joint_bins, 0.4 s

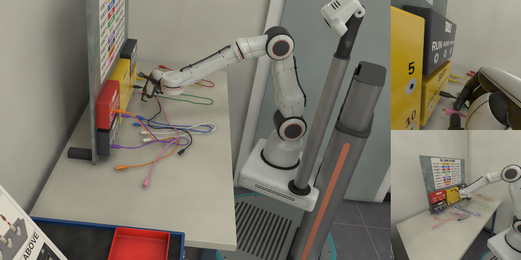R joints -27 14 109 -91 70 126, 690 98 47, 53 -6 -84, 33 -90 27, 0, tips 24 52 154, 26 79 156, 9 64 89, -15 61 79, -31 59 72. Torso joints 310. Base. Camera -102 1474 918, 30 -78 -55, -90 -42 11

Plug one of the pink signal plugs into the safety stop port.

128 133 120 131 128 121 0 128 126 129 128 130 129 128 128 128 128 128 128 128 128 128 128 128 128 128
